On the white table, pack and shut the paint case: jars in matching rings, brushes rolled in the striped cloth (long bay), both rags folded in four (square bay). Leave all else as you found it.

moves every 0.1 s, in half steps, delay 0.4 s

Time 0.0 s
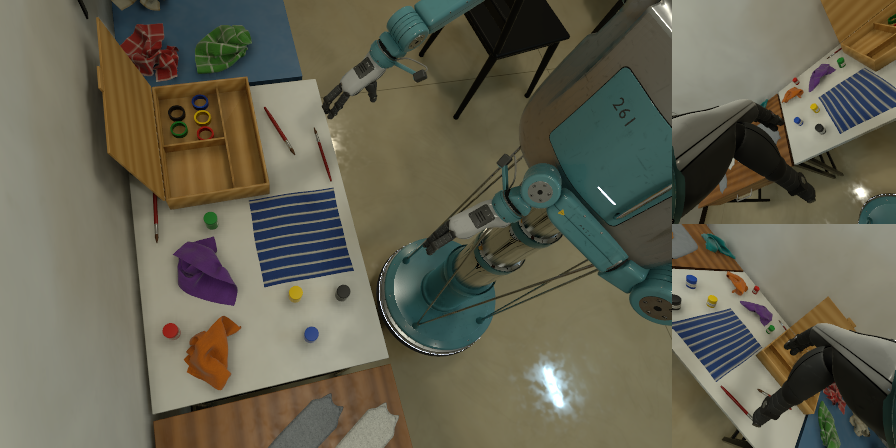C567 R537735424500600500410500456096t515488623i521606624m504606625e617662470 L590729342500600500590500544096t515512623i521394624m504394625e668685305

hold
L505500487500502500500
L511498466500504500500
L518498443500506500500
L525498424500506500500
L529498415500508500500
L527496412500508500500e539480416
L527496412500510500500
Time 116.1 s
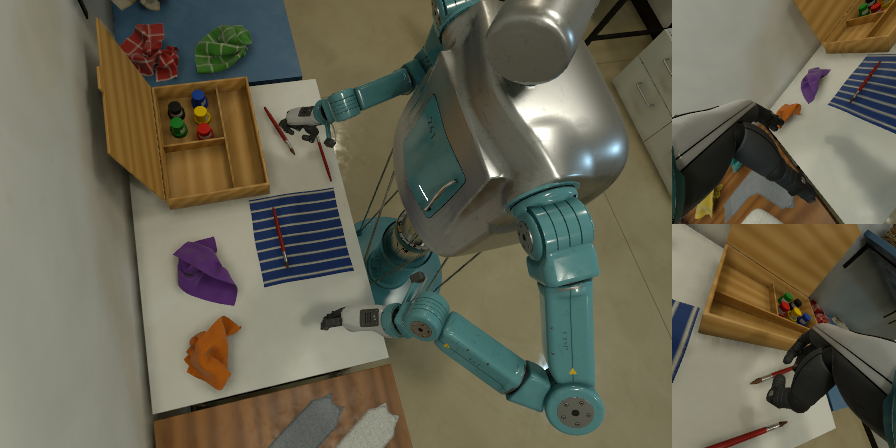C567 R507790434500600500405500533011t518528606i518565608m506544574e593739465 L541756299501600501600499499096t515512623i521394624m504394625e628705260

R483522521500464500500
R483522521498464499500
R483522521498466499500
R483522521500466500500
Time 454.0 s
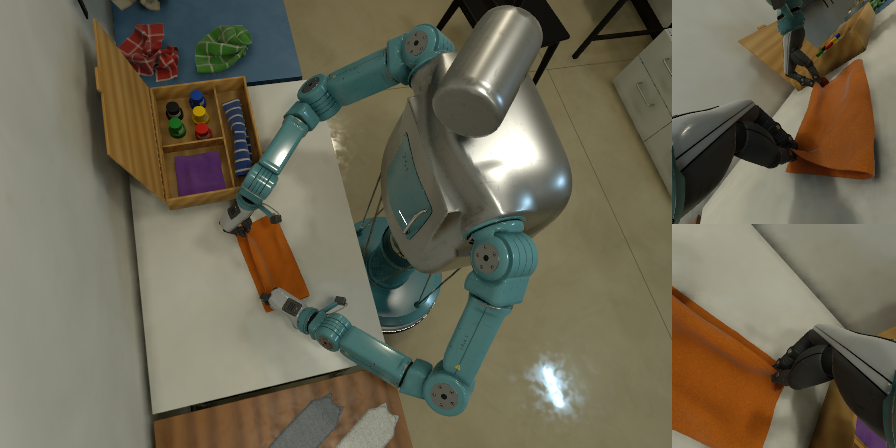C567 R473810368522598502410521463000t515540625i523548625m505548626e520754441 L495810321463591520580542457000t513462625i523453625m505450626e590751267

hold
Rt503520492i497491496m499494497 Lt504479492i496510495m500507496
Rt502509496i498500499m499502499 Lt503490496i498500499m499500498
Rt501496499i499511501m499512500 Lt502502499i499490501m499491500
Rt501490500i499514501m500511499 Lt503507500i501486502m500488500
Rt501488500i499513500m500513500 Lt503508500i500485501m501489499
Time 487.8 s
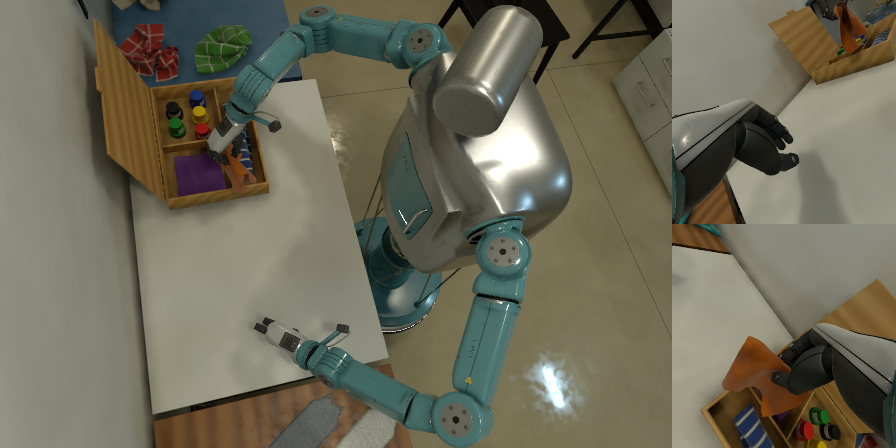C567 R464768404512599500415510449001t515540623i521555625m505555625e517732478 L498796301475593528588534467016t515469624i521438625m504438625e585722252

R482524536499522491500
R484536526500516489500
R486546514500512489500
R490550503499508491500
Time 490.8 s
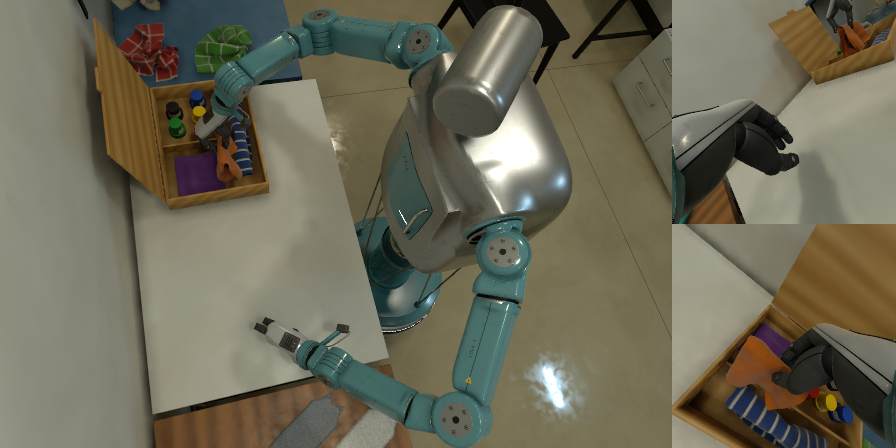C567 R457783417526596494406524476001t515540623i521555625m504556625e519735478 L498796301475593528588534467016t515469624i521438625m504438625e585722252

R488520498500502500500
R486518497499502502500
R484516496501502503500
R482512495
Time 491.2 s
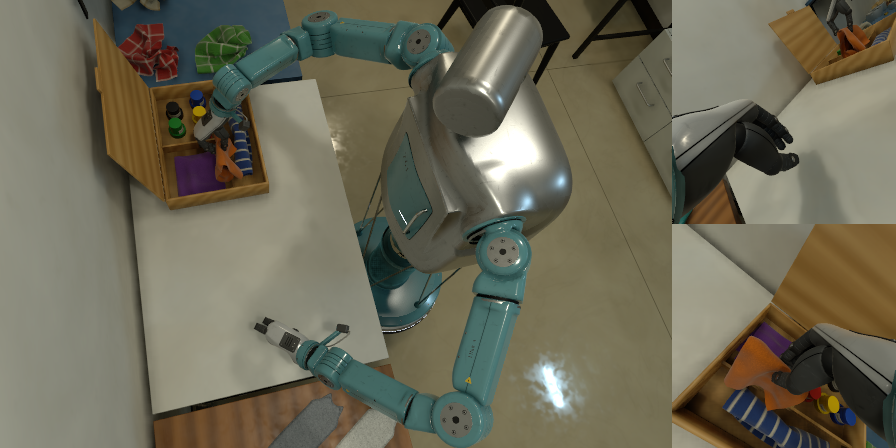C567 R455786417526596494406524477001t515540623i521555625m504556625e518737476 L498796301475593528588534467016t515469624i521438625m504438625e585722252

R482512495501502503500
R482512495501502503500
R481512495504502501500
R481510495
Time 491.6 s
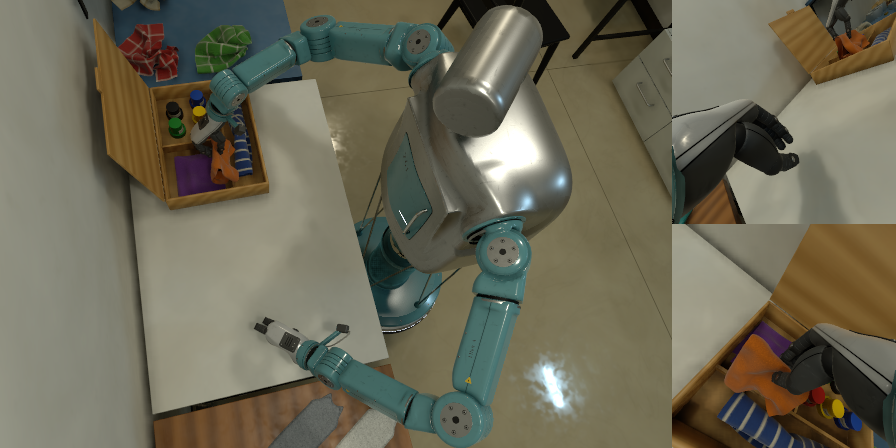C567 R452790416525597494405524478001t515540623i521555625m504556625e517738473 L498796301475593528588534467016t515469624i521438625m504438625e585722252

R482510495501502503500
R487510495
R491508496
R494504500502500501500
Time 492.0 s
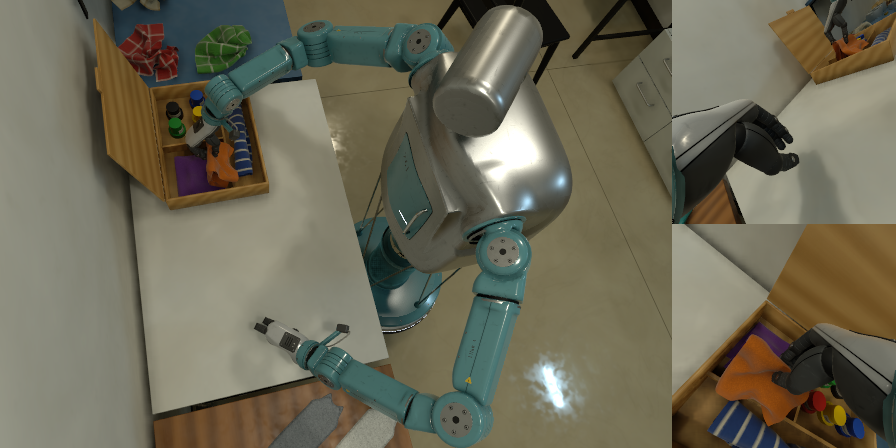C567 R448792415525597495405523479001t515540623i521555625m504556625e515738469 L498796301475593528588534467016t515469624i521438625m504438625e585722252

hold
hold
hold
R496502499
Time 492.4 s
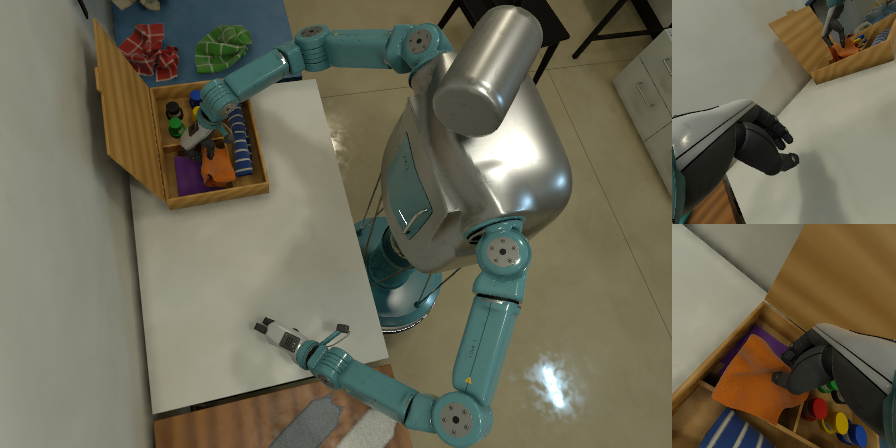C567 R446794415524597495405522480001t515540623i521555625m504556625e515739467 L498796301475593528588534467016t515469624i521438625m504438625e585722252

R493506497
R490508494502502501500
R485510494
R485512494
R485512494501500503500
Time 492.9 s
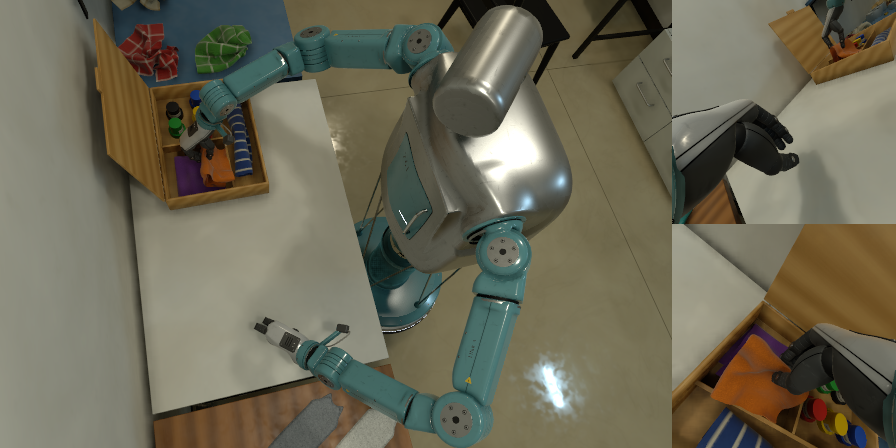C567 R445794415523597496405522480001t515540623i521555625m504556625e514739466 L498796301475593528588534467016t515469624i521438625m504438625e585722252

R485512494503502503500
R485512494
R485512494
R487512495503500503500
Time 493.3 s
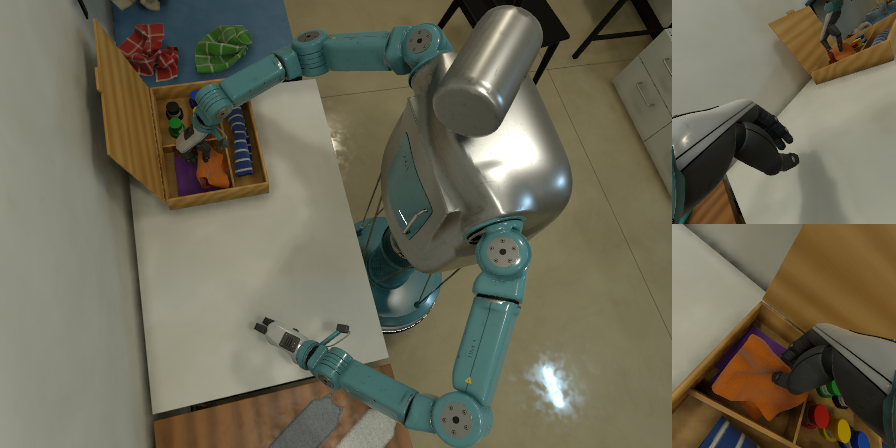C567 R442797413523597497404522481001t515540623i521555625m504556625e513739462 L498796301475593528588534467016t515469624i521438625m504438625e585722252

R487512495
R487514495502500505500
R487516495502502505500
R489516496505502504500
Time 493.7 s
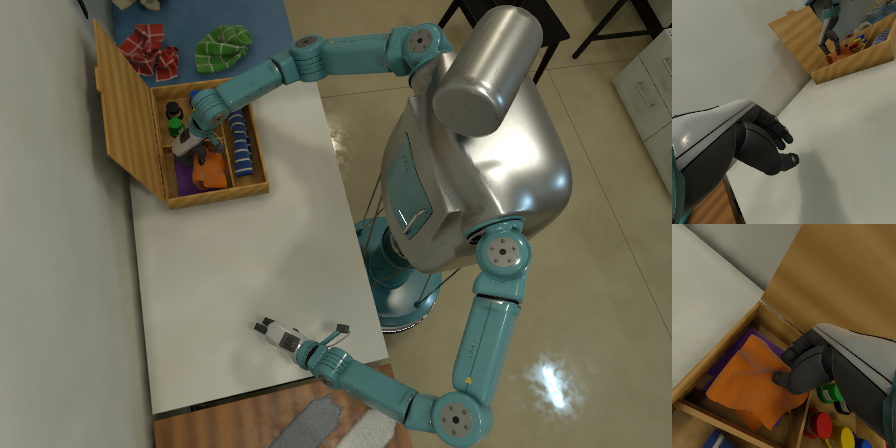C567 R439799412522598498404521482001t515540623i521555625m504556625e512739458 L498796301475593528588534467016t515469624i521438625m504438625e585722252

R490514494504500506500
R490514494502500505500
R493514497
R494508498501500503500
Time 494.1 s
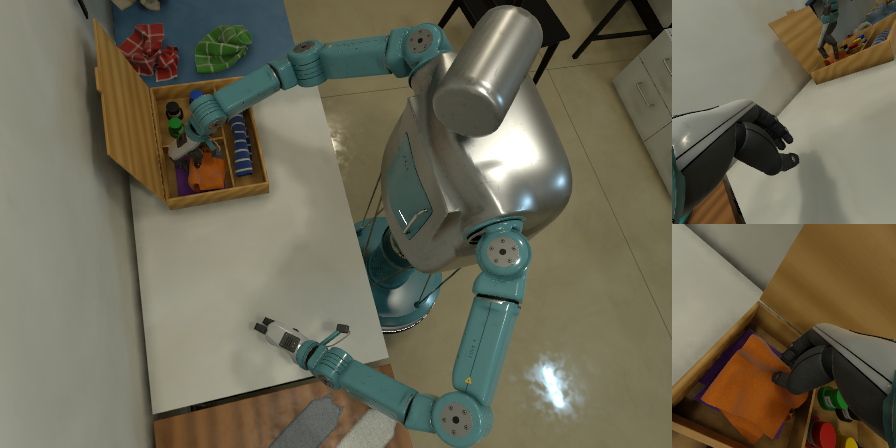C567 R436802412519598500403519483001t515540623i521555625m504556625e511740454 L498796301475593528588534467016t515469624i521438625m504438625e585722252

R496504499
hold
hold
hold
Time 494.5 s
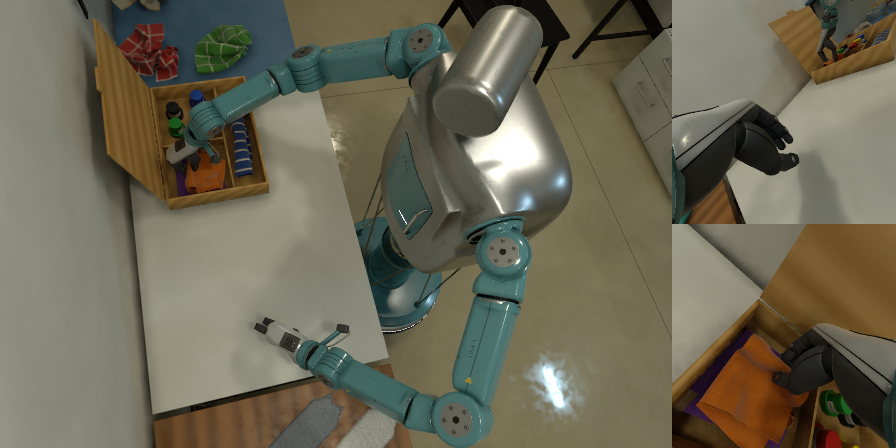C567 R434805410516599502403516484001t515540623i521555625m504556625e511740452 L498796301475593528588534467016t515469624i521438625m504438625e585722252

R502492501
R506482502
R507472505499502497500
R507466505
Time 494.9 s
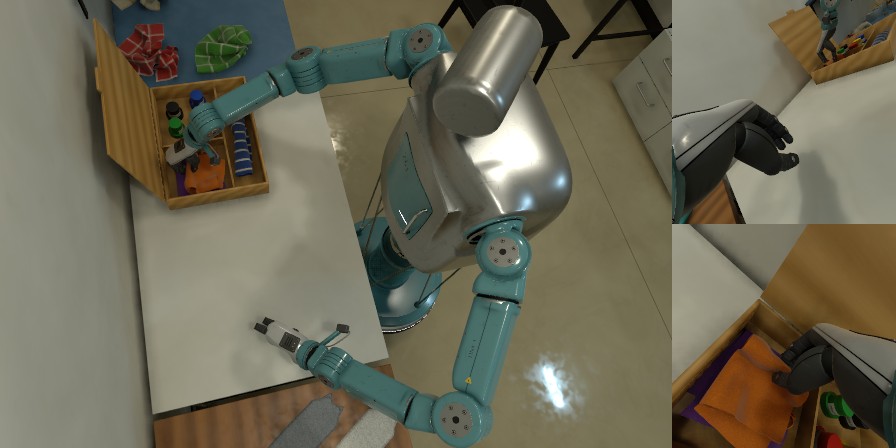C567 R434805410515599502403516484001t515540623i521555625m504556625e511741452 L498796301475593528588534467016t515469624i521438625m504438625e585722252

R507462503497500497500
R509464504e497486525
R509464504496500499500
R511464504497502497500
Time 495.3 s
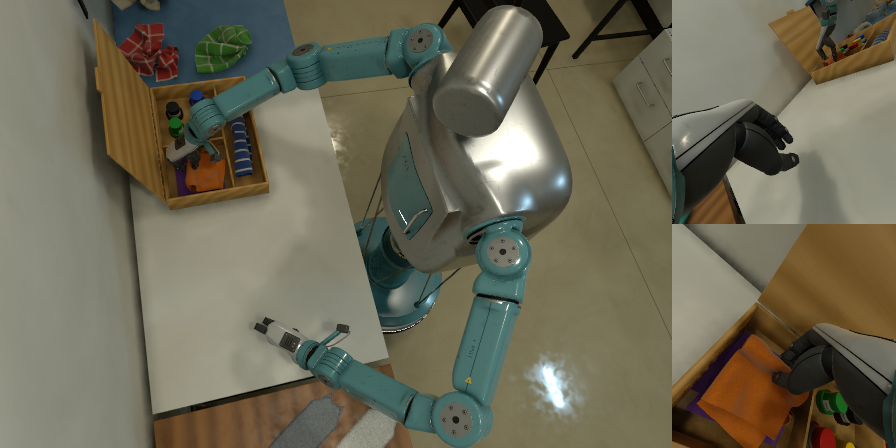C567 R435800411516599501403516484001t515540623i521555625m504556625e511739455 L498796301475593528588534467016t515469624i521438625m504438625e585722252

R511464504497502497500
R514466503497502497500
R515466506497502497500
R515466506497502497500
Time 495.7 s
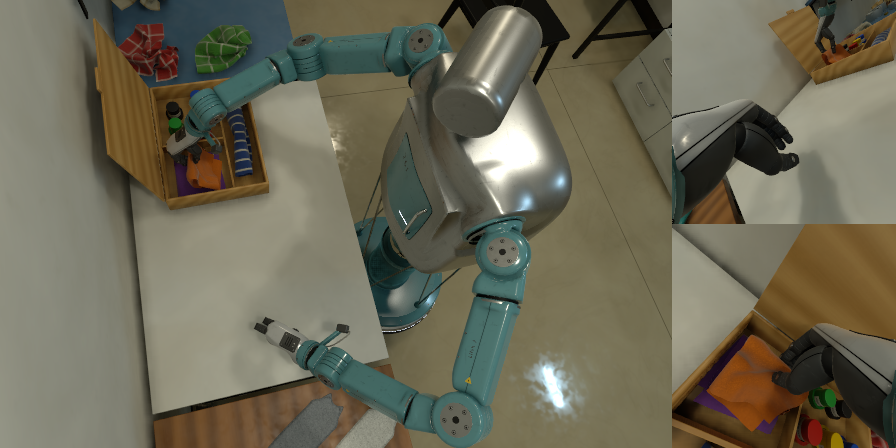C567 R437792412518598499403518484001t515540623i521555625m504556625e511737460 L498796301475593528588534467016t515469624i521438625m504438625e585722252

R515468506497502497500
R519470505497502497500
R525476507497502497500
R531482510496504494500
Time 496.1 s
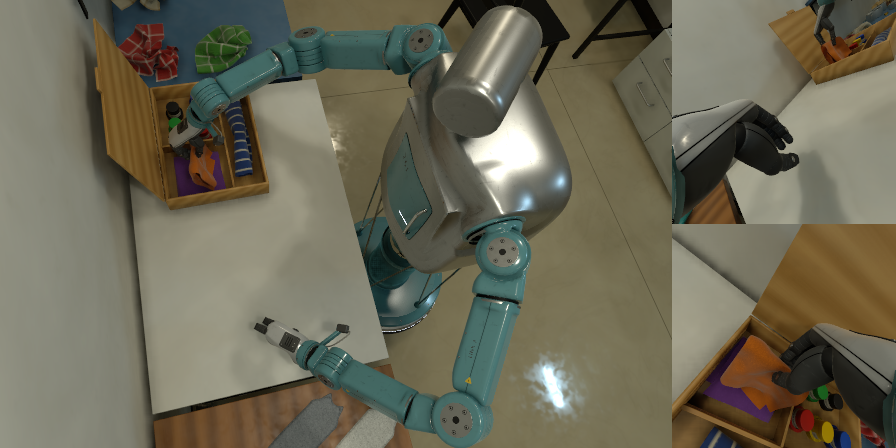C567 R440785413520598497403519485001t515540623i521555625m504556625e511735464 L498796301475593528588534467016t515469624i521438625m504438625e585722252

R532490510496504494500
R532494510498502495500t502516494
R534500511498502495500
R535502509497504497500i500487495
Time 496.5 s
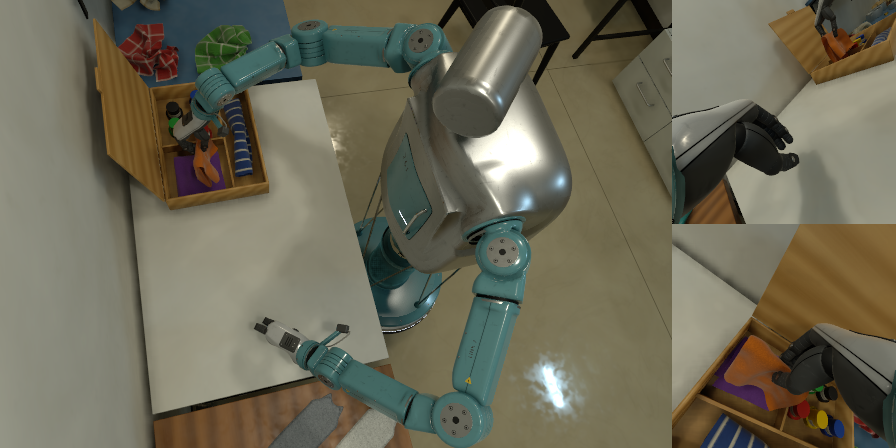C567 R446780414523597493403522487001t515540623i521555625m504556625e513734469 L498796301475593528588534467016t515469624i521438625m504438625e585722252

R534506511495504496500
R532512510496504494500
R527520508m500494497
R519528505i498488495
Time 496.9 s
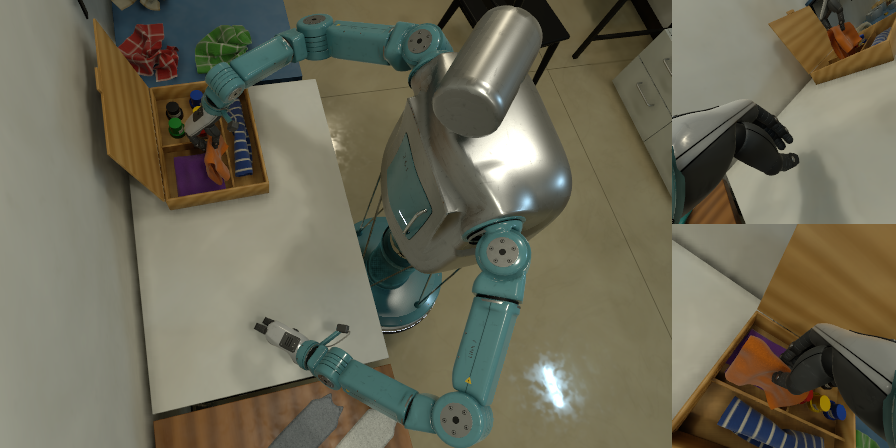C567 R453779416525597491404524488001t515540623i521555625m504556625e516735474 L498796301475593528588534467016t515469624i521438625m504438625e585722252

R512534502
R506534500e506506502
R504530501
R502522501
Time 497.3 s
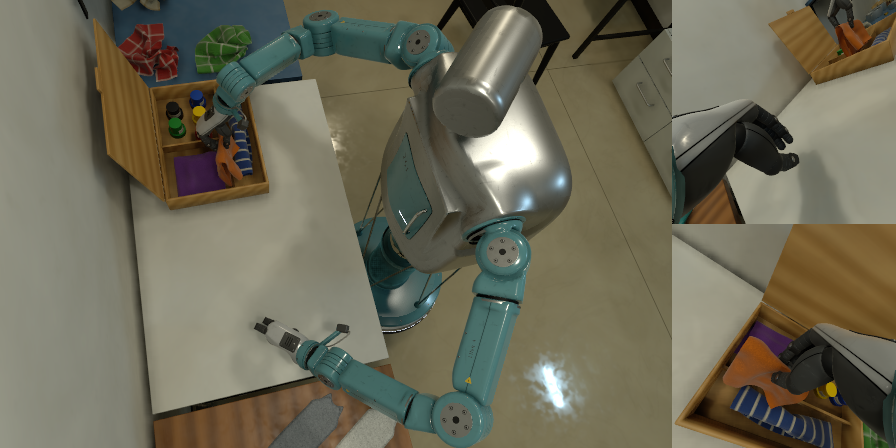C567 R459784418527596489404526490001t515539623i522554625m504556625e520737478 L498796301475593528588534467016t515469624i521438625m504438625e585722252

hold
R500504500
hold
R500500500
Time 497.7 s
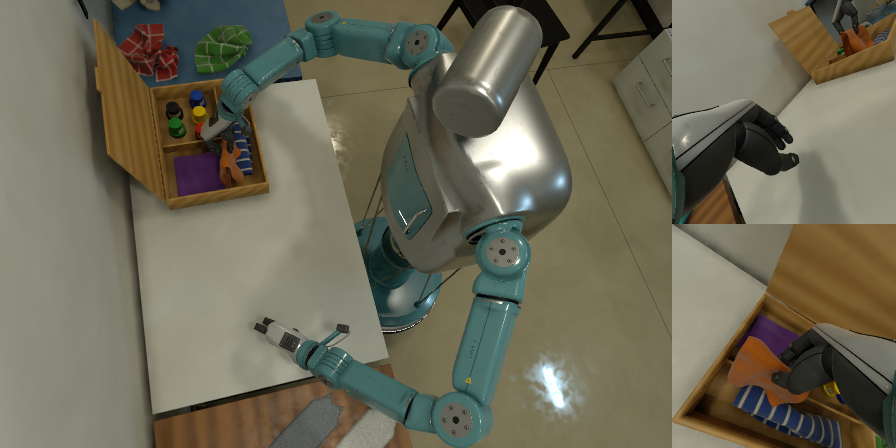C567 R459790418527596489404526490001t515539623i522554625m504556625e521738479 L498796301475593528588534467016t515469624i521438625m504438625e585722252

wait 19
R500506500
R498510499
R494516498
R492516499
R488514498
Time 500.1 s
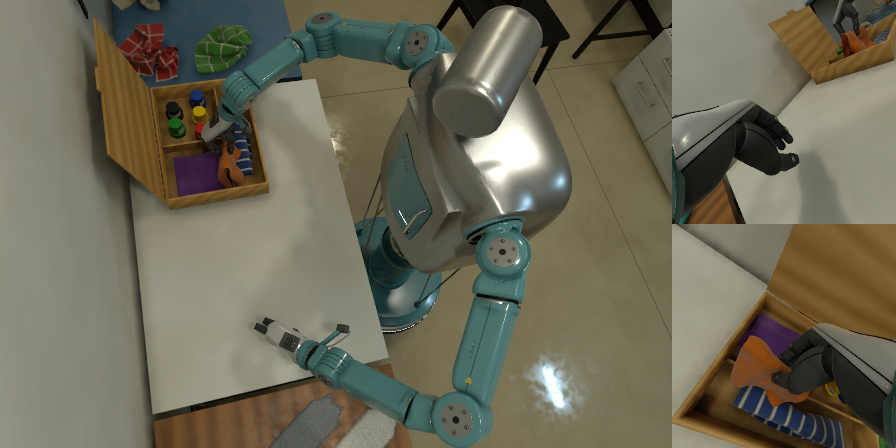C567 R459790418527596489404526490001t515539623i522554625m504556625e521739478 L498796301475593528588534467016t515469624i521438625m504438625e585722252

R484508496
R481506495501498503500
R479504494
R479502494501500503500
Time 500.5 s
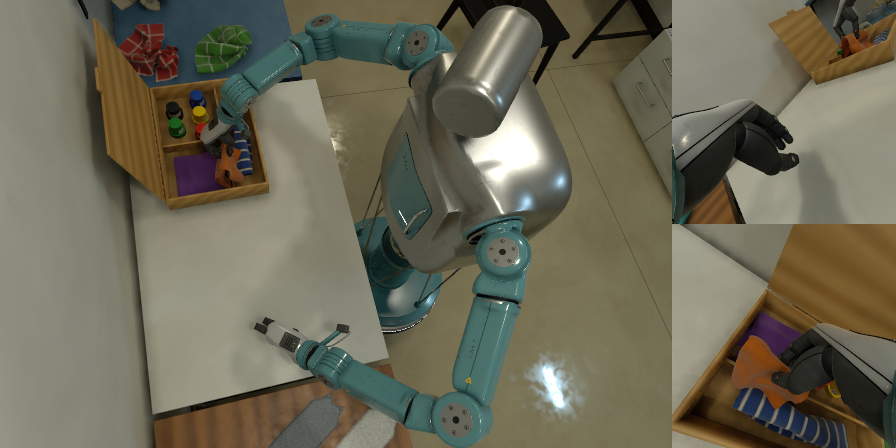C567 R458793418527596489404526489001t515539623i522554625m504556625e521740477 L498796301475593528588534467016t515469624i521438625m504438625e585722252

R481500495
R481502495
R481504495501500503500
R481506493503498503500
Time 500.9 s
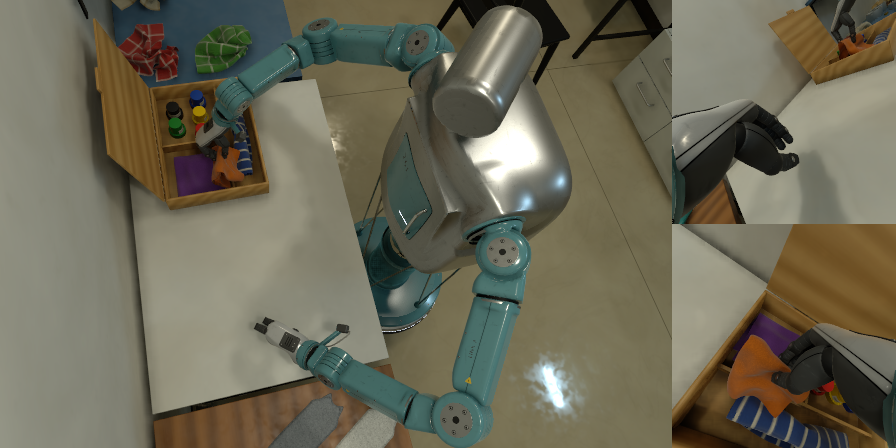C567 R454794416526596490404525489001t515539623i522555625m504556625e519740473 L498796301475593528588534467016t515469624i521438625m504438625e585722252

R481506495
R481506495503498503500
R482506495503498503500
R483506494503498503500
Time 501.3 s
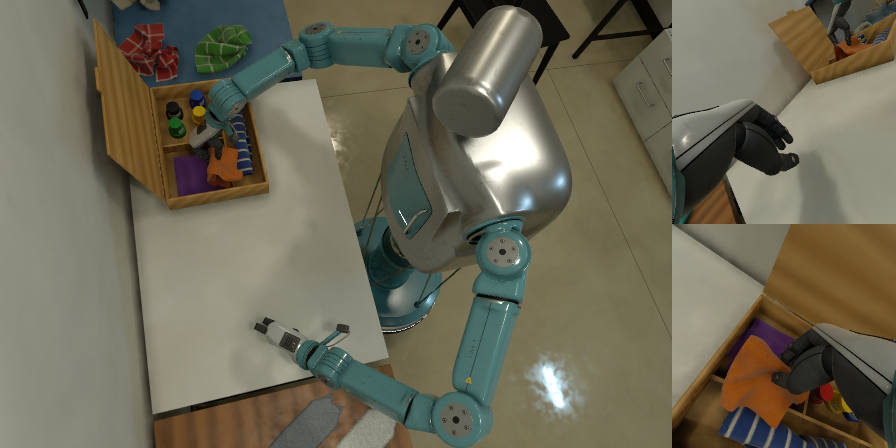C567 R449795415525596491404524489001t515539623i522555625m504556625e517740470 L498796301475593528588534467016t515469624i521438625m504438625e585722252

R481508493503498503500
R483510494503498503500
R482510495503498503500
R482508495503498503500
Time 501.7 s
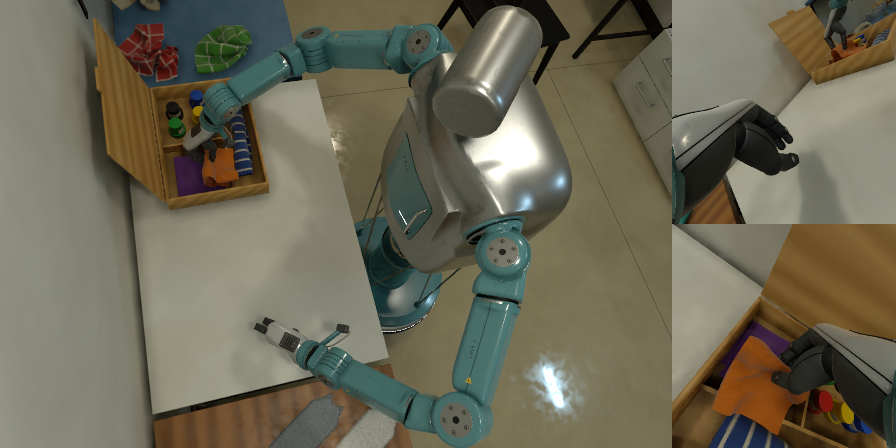C567 R446796414523597493403522488001t515539623i522555625m504556625e515740466 L498796301475593528588534467016t515469624i521438625m504438625e585722252

R483508494503498503500
R484510492503498503500
R485512494503498503500
R484514496503498503500
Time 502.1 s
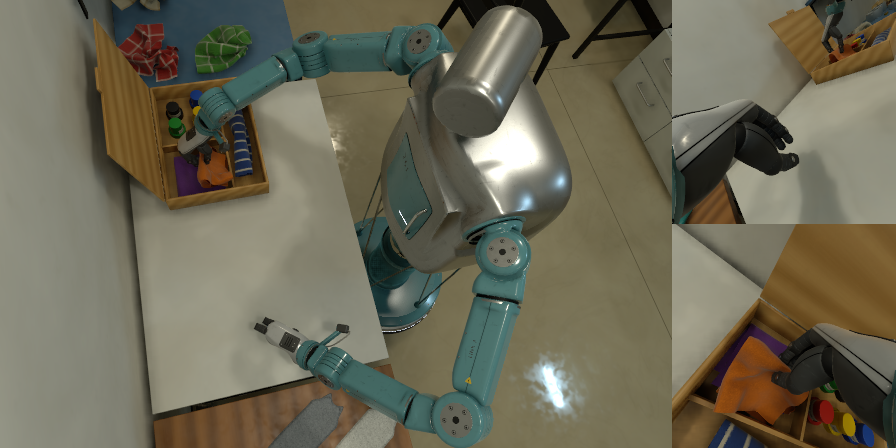C567 R442799413521598496403521487001t515539623i522555625m504556625e513740462 L498796301475593528588534467016t515469624i521438625m504438625e585722252

R484514496502498505500
R485512494502498505500
R486512492503498503500
R485512494505498504500
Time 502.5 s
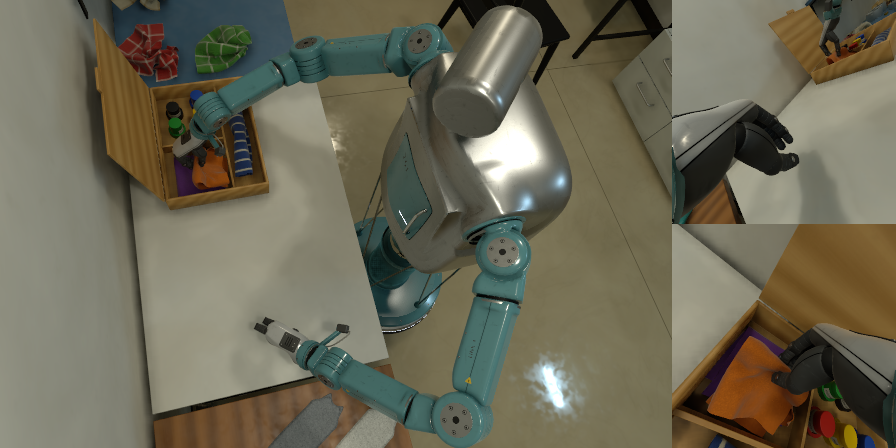C567 R439801412520598498403519486001t515539623i522555625m504556625e512740458 L498796301475593528588534467016t515469624i521438625m504438625e585722252

R487512495505498504500
R488512498
R493510497502498501500
hold
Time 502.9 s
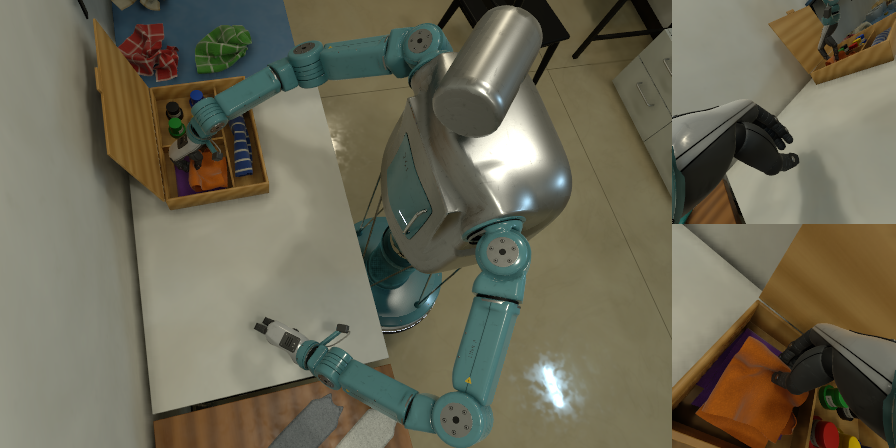C567 R436803411517599500403517485001t515539623i522555625m504556625e511740454 L498796301475593528588534467016t515469624i521438625m504438625e585722252

R498500499
hold
hold
hold
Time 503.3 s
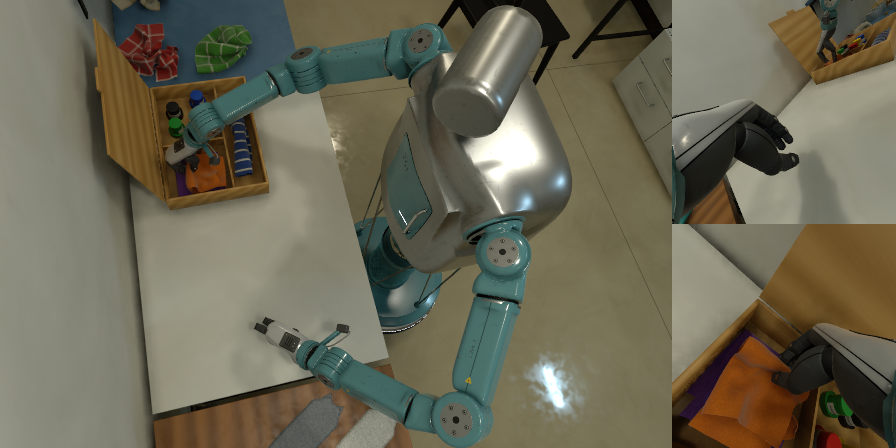C567 R433806410516599503403516484001t515539623i522555625m504556625e510740451 L498796301475593528588534467016t515469624i521438625m504438625e585722252

Rt502514495i498490496m500496498
Rt501502499i499500499m500503500
Rt500489500i500511500m500512500
Rt500484501i500515500m500514500
Rt500483501i500516500m500512500
Rt500490501i500508501m500506501
Rt500497500m500501500
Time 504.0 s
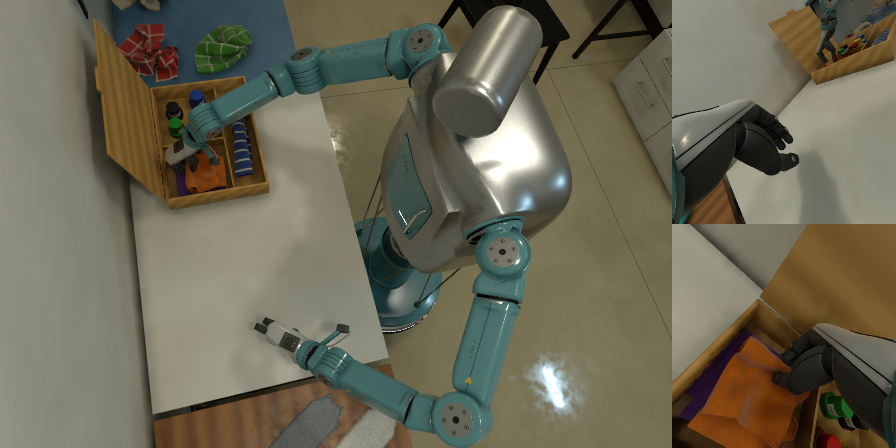C567 R433805410516599503403516484010t515536623i521559625m504562625e510740451 L498796301475593528588534467016t515469624i521438625m504438625e585722252

hold
Ri500499500
hold
hold
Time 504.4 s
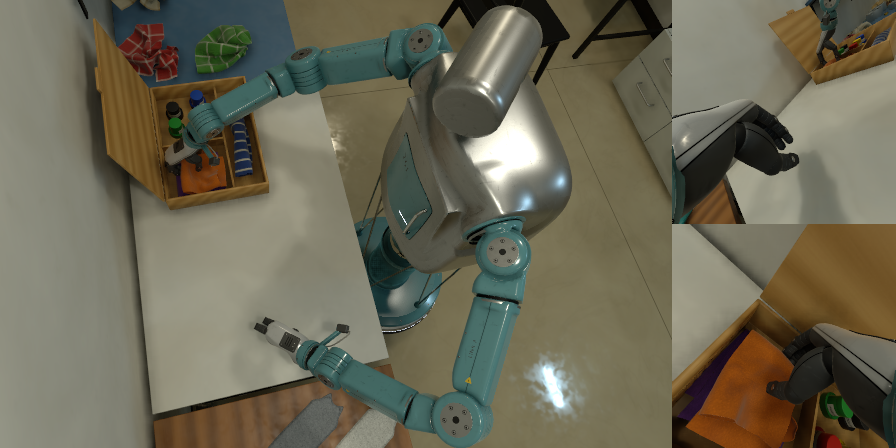C567 R433805410516599503403516484032t515523624i521570626m504570625e510740451 L498796301475593528588534467016t515469624i521438625m504438625e585722252

hold
R498494499
R496488499499500502500
R496480499
R496476499499500502500
R497472501499500502500
R501472503499500502500
R506474502499500504500
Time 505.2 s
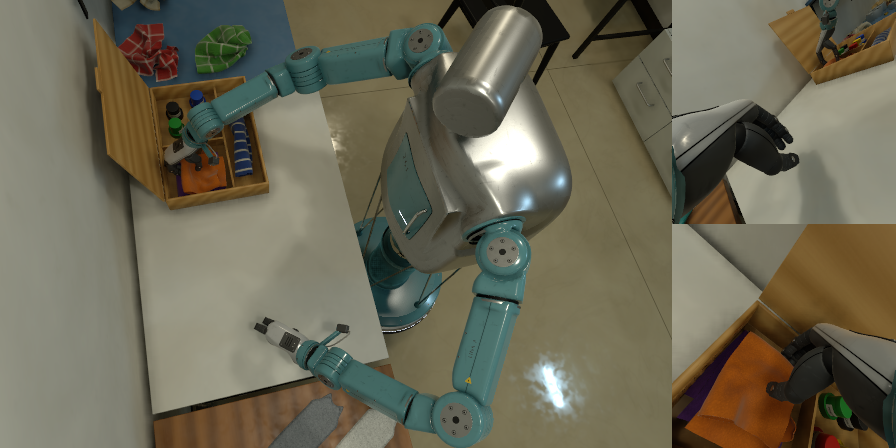C567 R433803410515599502402515484032t515523624i521570626m504570625e510740452 L498796301475593528588534467016t515469624i521438625m504438625e585722252

R507476503500500504500
R507476503500500504500
R509474504e501490524
R509474504499500502500
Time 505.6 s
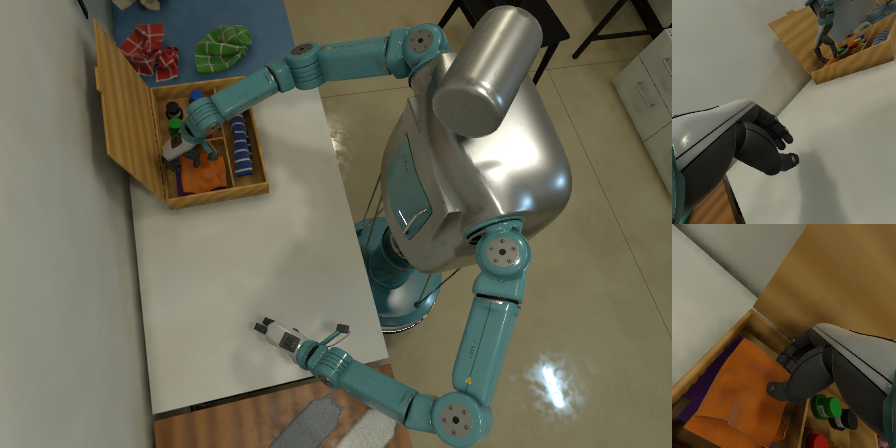C567 R433798410513599502402513484032t515523624i521570626m504570625e510739455 L498796301475593528588534467016t515469624i521438625m504438625e585722252

R509476505499500504500
R507482503
R506486502
hold
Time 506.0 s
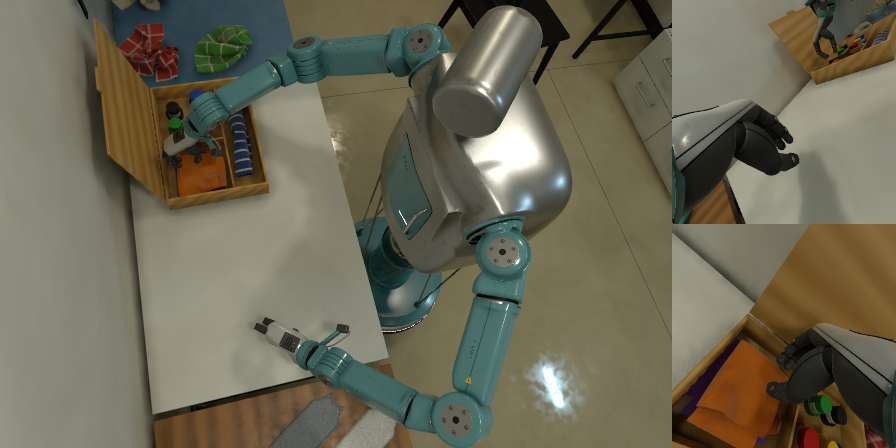C567 R434793411510599502402511484032t515523624i521570626m504570625e511737460 L498796301475593528588534467016t515469624i521438625m504438625e585722252

hold
hold
R498480506498500506500
R498458512498498512500
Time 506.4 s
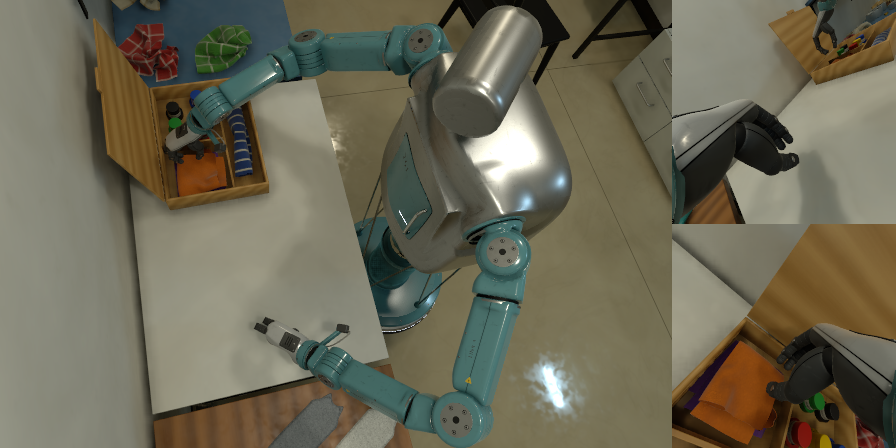C567 R436789412509600501402509484032t515523624i521570626m504570625e511737462 L498796301475593528588534467016t515469624i521438625m504438625e585722252

R497440518498498516500
R497430518497496518500 L500500500
R495422519497496518500
R492422521495496519500
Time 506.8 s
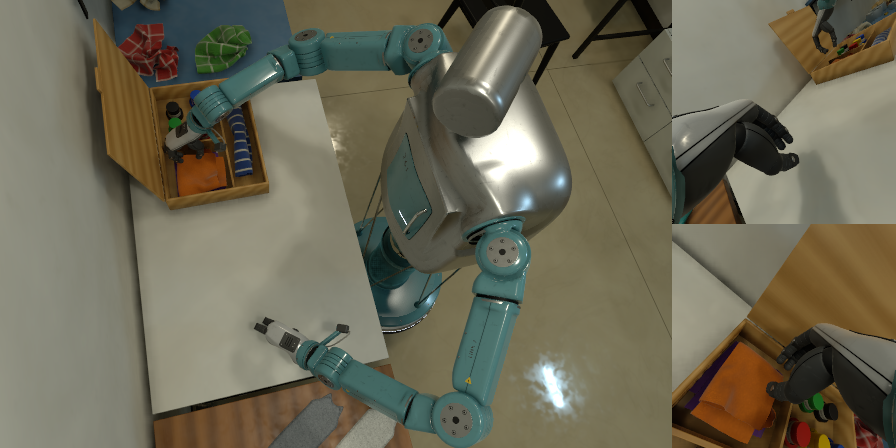C567 R435785413505600501402505483032t515523624i521570626m504570625e512736465 L498796301475593528588534467016t515469624i521438625m504438625e585722252

R492422521495496519500
R490422520497498520500
R487424518497498518500e503472525
R483426517495498518500
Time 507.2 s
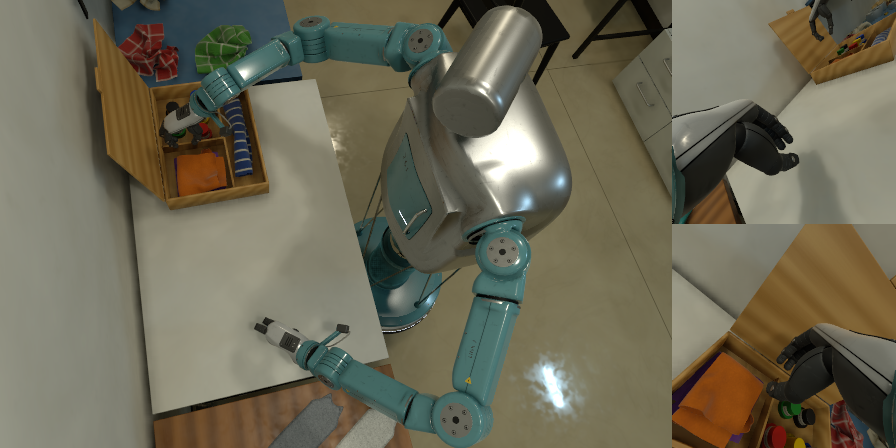C567 R434769417491600498402491481032t515523624i521570626m504570625e514733473 L498796301475593528588534467016t515469624i521438625m504438625e585722252

R479426516495496518500
R476426517495496518500
R473426515495498518500
R471426515495498518500
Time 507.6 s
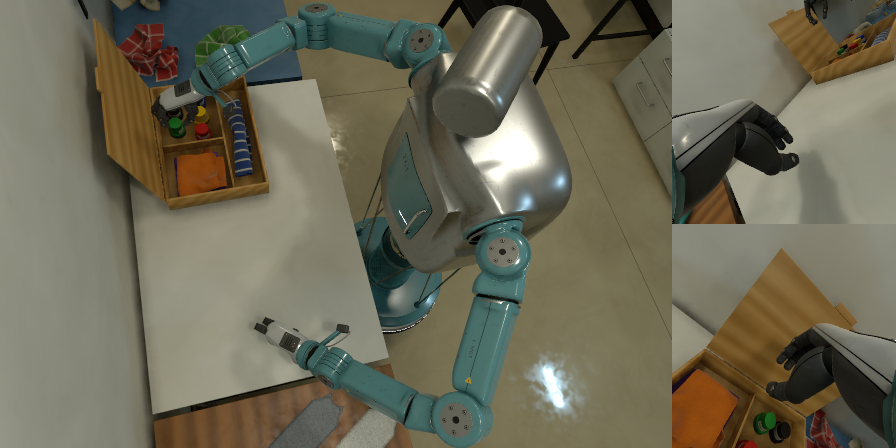C567 R430753420477597495405477479032t515523624i521570626m504570625e515727479 L498796301475593528588534467016t515469624i521438625m504438625e585722252

R469428514495498519500
R463432512495498519500
R456440509497498518500
R445446503496500516500
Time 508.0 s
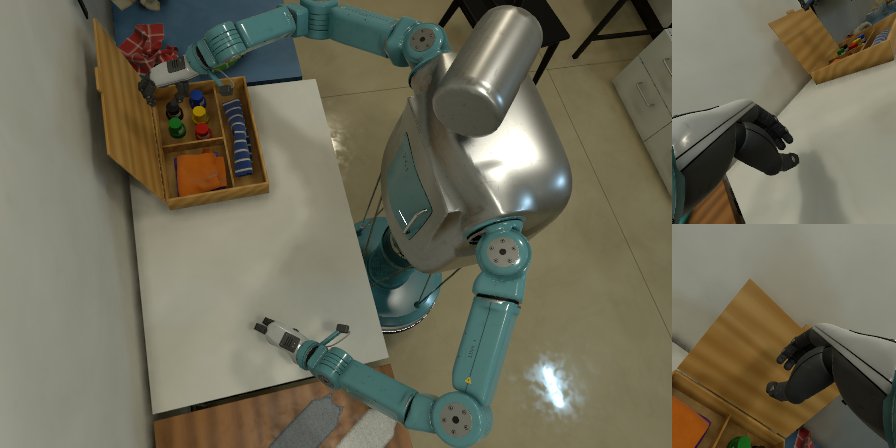C567 R424737424465593491409464478032t515523624i521570626m504570625e515723480 L498796301475593528588534467016t515469624i521438625m504438625e585722252

R435464496498500512500
R429484490498500510500
R438496489499500508500
R454498491500500506500
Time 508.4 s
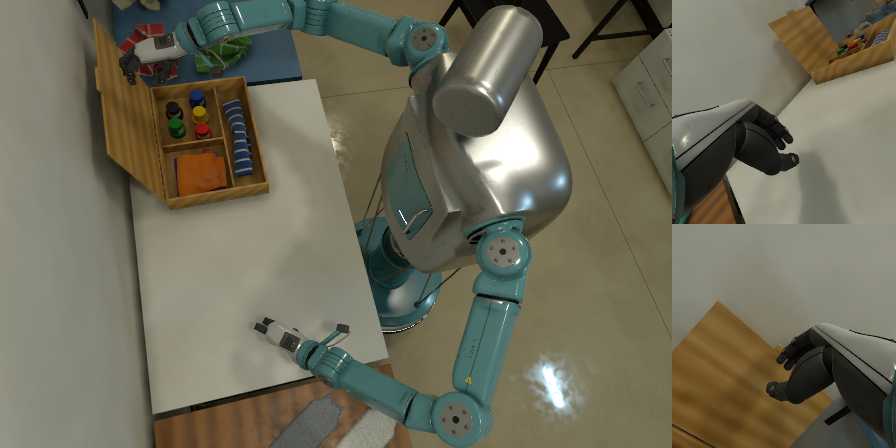C567 R415724425454588488415452479032t515523624i521570626m504570625e512720477 L498796301475593528588534467016t515469624i521438625m504438625e585722252

R476498495499500504500
hold
hold
hold
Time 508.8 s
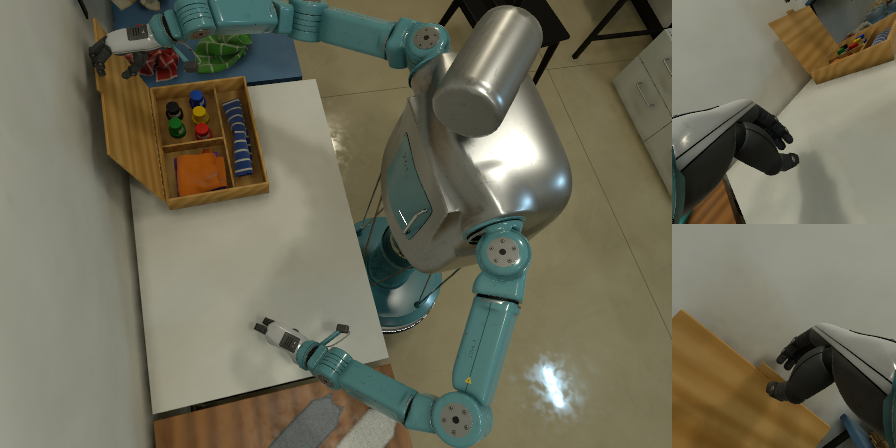C567 R402721423449585487418448479032t515523624i521570626m504570625e506718468 L498796301475593528588534467016t515469624i521438625m504438625e585722252

R496504500
R489508500
R484510498
R479512498
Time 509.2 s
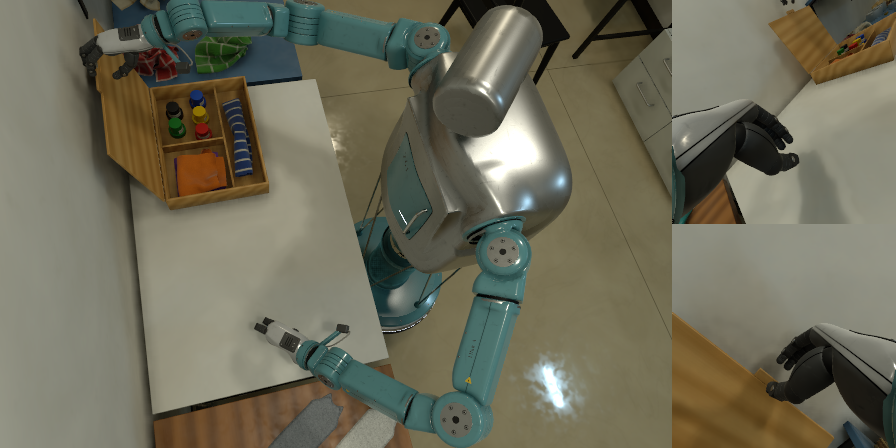C567 R401721423449585487418447479032t515523624i521570626m504570625e506718467 L498796301475593528588534467016t515469624i521438625m504438625e585722252

R481514499
R485518499
R492522499
R498524499e503506503
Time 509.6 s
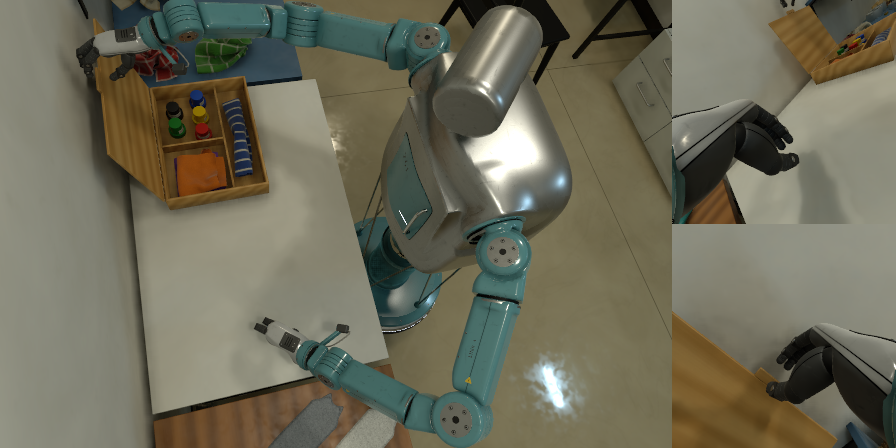C567 R397724423449585487418447479032t515523624i521570626m504570625e505717464 L498796301475593528588534467016t515469624i521438625m504438625e585722252

R502524501e505508508
R504524501e505510508
R504520501
R502514501
